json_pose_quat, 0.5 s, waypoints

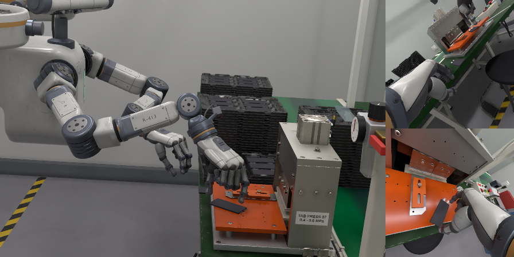R 525 -462 85, 1 -6 -100, 84 -55 4, 48, tips 15 2 125, 15 87 125, 6 43 71, -10 40 63, -21 39 57. L 409 -151 19, 40 -24 -88, -75 47 -47, 22, tips 15 -29 124, 23 -65 125, 6 -65 125, -10 -40 66, -21 -39 59. Camera 416 -1742 620, 2 96 -29, 100 0 6
{"right": {"position": [0.525, -0.462, 0.085], "rotation": [0.028, 0.879, 0.476, -0.007], "gripper": 0.048, "thumb": [0.015, 0.002, 0.125], "index": [0.015, 0.087, 0.125], "middle": [0.006, 0.043, 0.071], "ring": [-0.010, 0.040, 0.063], "little": [-0.021, 0.039, 0.057]}, "left": {"position": [0.409, -0.151, 0.019], "rotation": [0.118, -0.471, 0.849, -0.209], "gripper": 0.022, "thumb": [0.015, -0.029, 0.124], "index": [0.023, -0.065, 0.125], "middle": [0.006, -0.065, 0.125], "ring": [-0.010, -0.040, 0.066], "little": [-0.021, -0.039, 0.059]}}

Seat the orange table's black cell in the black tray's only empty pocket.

{"right": {"position": [0.525, -0.461, 0.083], "rotation": [0.046, 0.783, 0.620, -0.014], "gripper": 0.041, "thumb": [0.016, 0.009, 0.123], "index": [0.015, 0.084, 0.122], "middle": [0.006, 0.043, 0.073], "ring": [-0.010, 0.040, 0.065], "little": [-0.021, 0.039, 0.059]}, "left": {"thumb": [0.015, -0.028, 0.124], "index": [0.024, -0.065, 0.125]}}
